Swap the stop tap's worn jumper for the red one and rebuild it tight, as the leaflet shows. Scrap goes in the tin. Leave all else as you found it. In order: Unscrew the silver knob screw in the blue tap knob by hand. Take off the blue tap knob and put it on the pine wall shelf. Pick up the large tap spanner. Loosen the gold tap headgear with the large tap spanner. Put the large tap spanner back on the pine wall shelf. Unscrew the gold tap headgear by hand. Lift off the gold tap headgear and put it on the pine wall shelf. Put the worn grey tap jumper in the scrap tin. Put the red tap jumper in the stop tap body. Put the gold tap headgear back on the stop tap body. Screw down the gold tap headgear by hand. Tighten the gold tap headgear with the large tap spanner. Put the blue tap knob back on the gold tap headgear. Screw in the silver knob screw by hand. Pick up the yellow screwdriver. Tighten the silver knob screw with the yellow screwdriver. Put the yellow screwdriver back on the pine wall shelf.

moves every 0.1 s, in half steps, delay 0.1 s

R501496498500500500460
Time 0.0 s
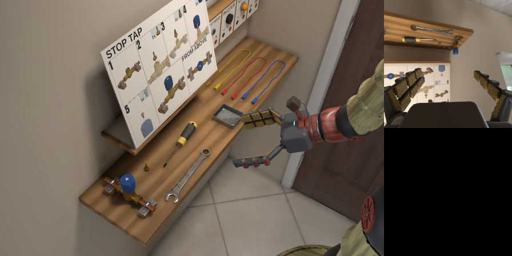C548 R536696413415550519474494403132e582573345

R493496498507494496460
R480496496519484488460
R461494495533470477500
R446492494546460467460
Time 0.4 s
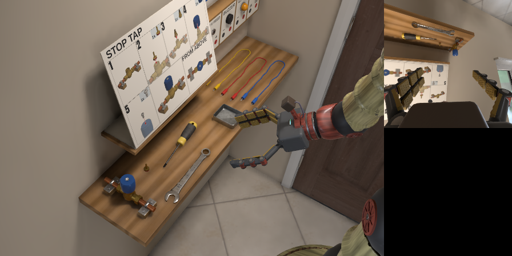C548 R531696413418555516486508401120e579572343

R433492493555450462460
R427490493560442458460
R425490496560436458460
R425490496559432459460
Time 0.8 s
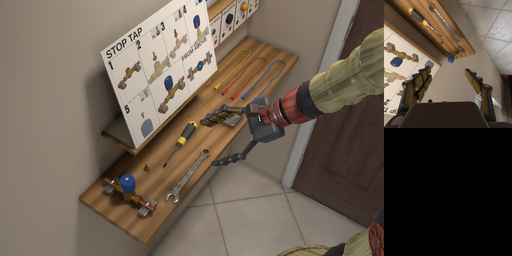C548 R516694412431571511532545417084e574569333

R425490496553426461460
R424490496547422463464
R424490496543420464500
R424490496541418464500
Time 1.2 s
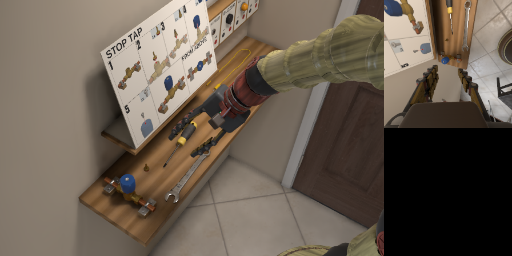C548 R502694412447584506576551459052e570569332

R425490496539416465500
R424490496536416466500
R424490496529414466500
R425490496524410468500
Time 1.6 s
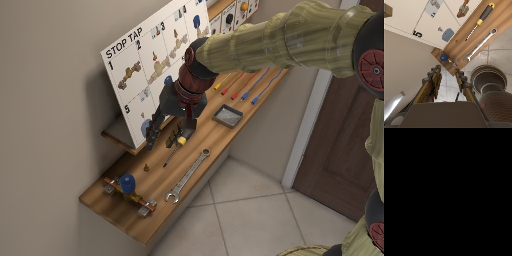C548 R485692412468595504592530525038e562569337

R428490497516412470500
R432490498510416472500
R441492497507426475500
R451492496506438479500
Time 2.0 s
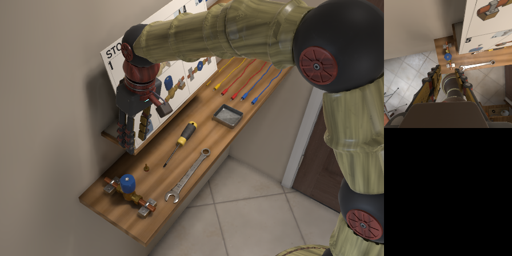C548 R470691412489599500562507578038e547573345

R465494496505454484500
R476494497503468489500
R487496498503480495500
hold
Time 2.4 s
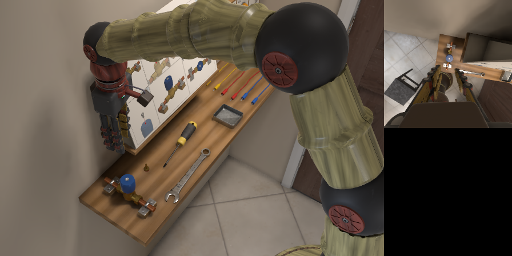C548 R462690411501600502534498594038e537577349

hold
hold
hold
hold
R503496497
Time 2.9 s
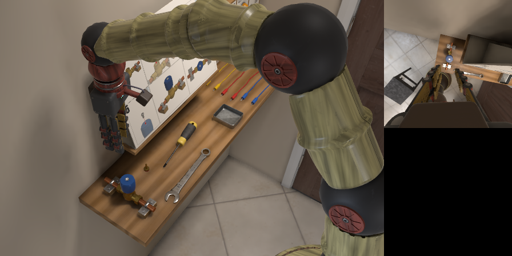C548 R462690411500600502534498594038e537577349

hold
hold
hold
R502496499
hold
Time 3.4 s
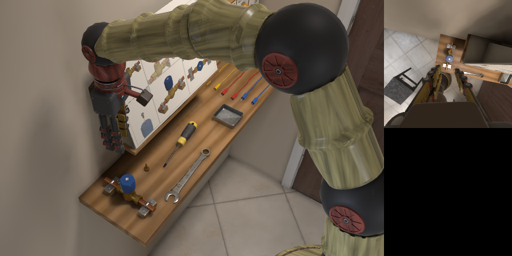C548 R462690411500600502534498594038e537577349

R502504499e490512507
R501516498e490524507
R503532497e490538507
R503542497e490544507
R504546499e488546508
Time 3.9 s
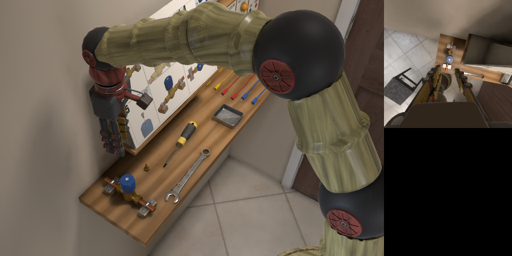C548 R462695411500600502534498594038e537583349

R502540499500500500500e490544507
R502534499e492544507
R502534499e491544505
R501534498e493544504
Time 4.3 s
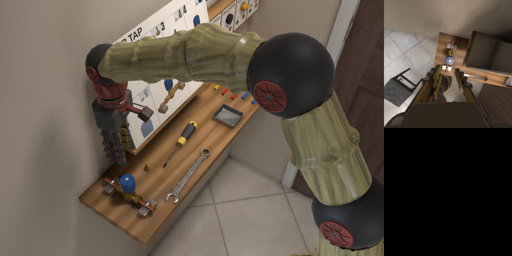C548 R462704411500600502534498594038e536591349

R501536498e491544505
R502534499e491542505
R502534499e492542507
R502532499e493542504
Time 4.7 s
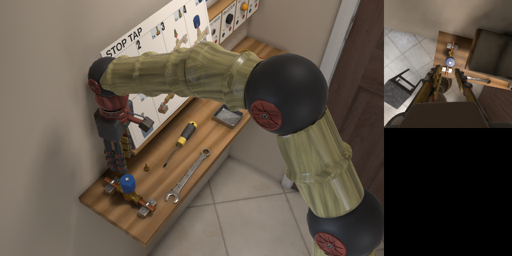C548 R462711411500600502534498594038e536597349

R501534498e493542504
R501534498e493542504
R502534499e493542504
R502536499e494542506
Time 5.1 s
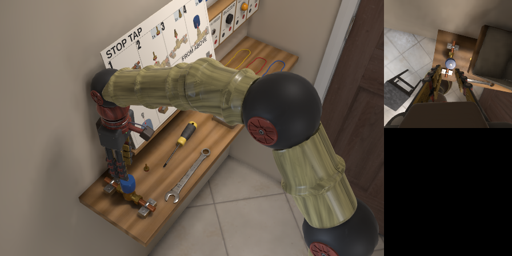C548 R462720411500600502534498594038e536607349

R502532499e493540504
R503528497e495540504
R502518499e496538501
R502508499
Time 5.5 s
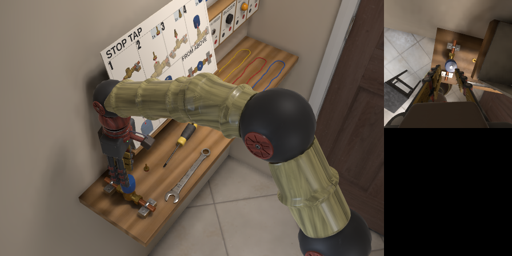C548 R462726411500600502534498594038e536612349

R502498499
hold
hold
hold
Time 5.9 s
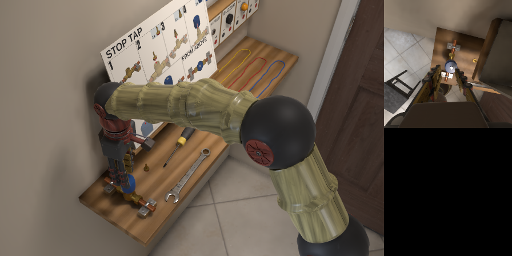C548 R462727411500600502534498594038e537615349

R502500499500500500479
R502502501
R501504504
R501506504
